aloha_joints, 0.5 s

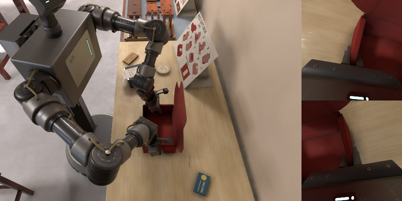R joints 89 31 -116 106 -53 -26 -34, 551 -202 26, 36 8 -93, 24 -97 1, 9. L joints 95 -8 -125 101 -66 -21 33, 497 34 27, 39 10 -92, 25 -97 0, 10. Torso joints 708. Base. Camera 595 -601 1028, -14 56 -82, 97 23 0
[1.666, -0.132, -2.187, 1.763, -1.154, -0.368, 0.582, 0.09, 1.557, 0.543, -2.021, 1.851, -0.934, -0.453, -0.588, 0.09, 0.708, 0.000, 0.000, 0.000]

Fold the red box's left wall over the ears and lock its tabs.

[1.628, -0.148, -2.217, 1.727, -1.140, -0.409, 0.572, 0.08, 1.544, 0.546, -2.024, 1.850, -0.910, -0.476, -0.603, 0.08, 0.706, 0.000, 0.000, 0.000]
